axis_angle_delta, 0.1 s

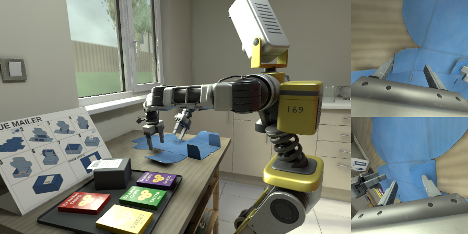R 576 -130 43, 0 67 -74, 0 -74 -67, 64. L 575 57 40, 0 -16 -99, 0 -99 16, 79. Base. Camera -179 835 403, 61 -77 -20, -79 -62 -3

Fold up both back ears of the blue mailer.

right position: 0.0 0.2 -0.5; rotation: 0.42 0.83 0.36 0.2; gripper: 6.5
left position: 0.0 -1.6 1.9; rotation: -1.00 0.00 0.01 8.0; gripper: 7.8
base: 0.0 0.0 0.0
